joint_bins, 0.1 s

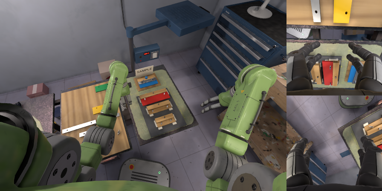R joints 18 -31 96 52 112 157 4, 433 -311 204, 0 0 -100, 0 100 0, 126, tips 18 -74 147, 18 74 147, -18 74 147, -18 -74 147. L joints -1 -13 55 68 55 -142 -95, 486 191 94, 1 0 -100, 87 49 1, 69, tips 19 43 146, 18 -43 147, -18 -43 147, -18 43 147. Torso joints 752. Base. Camera 101 11 784, 52 9 -85, 17 -99 0

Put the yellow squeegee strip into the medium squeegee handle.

128 128 128 128 128 128 128 255 128 128 128 128 128 128 128 128 128 128 128 128 140 124 125 134 127 129 115 141 128 128 128 128 128 128 128 128 128 128 128 128 128 128 128 128
